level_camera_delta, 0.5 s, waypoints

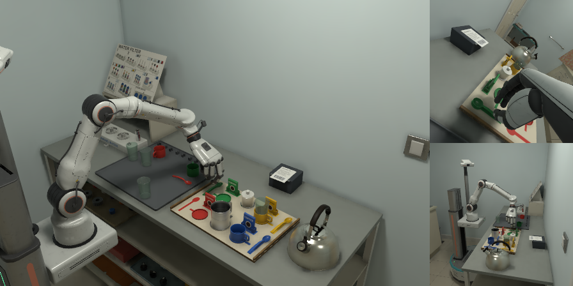R -23 1031 1549, -1 100 0, 78 1 -62, 13, tips 22 50 176, 34 84 178, 9 84 178, -14 60 91, -30 55 84. Base. Camera 1113, 0 48 88, 100 1 0

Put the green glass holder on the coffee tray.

R486497524500503500532t500482501i500517500m500518500r500499502l500500501 B500500500
